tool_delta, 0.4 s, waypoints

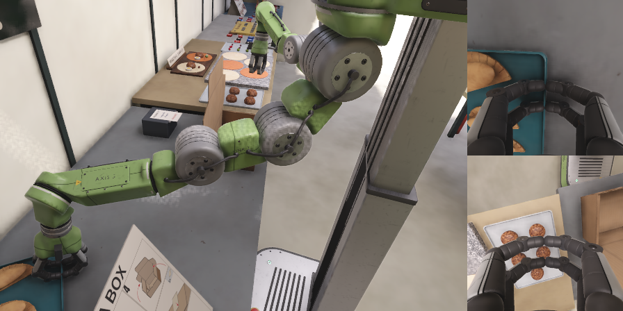R 137 502 1347, -4 99 -13, -34 -13 -93, 0, tips 19 -7 130, 18 6 131, -18 6 130, -18 -7 130. L -376 695 443, -15 99 -7, 89 16 43, 0, tips 18 7 130, 18 -7 130, -18 -7 130, -18 7 131. Base. Camera 697, 4 58 81, 100 -7 0

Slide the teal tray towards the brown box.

R501499500500500500500t500502500i500498498m500497499r500503499 L555640475498506540500t500488491i500523482m500523482r500476481 B500500500
